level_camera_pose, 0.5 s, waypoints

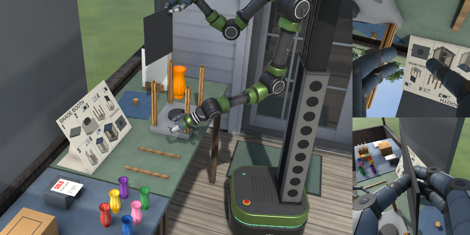R -27 731 2154, -67 27 -70, -73 -3 68, 0, tips 0 -6 145, 12 9 146, -12 8 147. L -3 1154 1716, -62 56 56, -54 21 -81, 38, tips 0 28 145, 12 -27 146, -12 -27 147. Base. Camera 2123, 1 54 84, 100 -1 0
R493683788433527430427497568000t500500500i500500500m500500500 L499788679438556556446521419038t500500500i500500500m500500500 B500500500

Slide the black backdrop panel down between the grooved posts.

R493684772454526415412496547000t500524485i500480489m500479490 Lt500499500m500499500
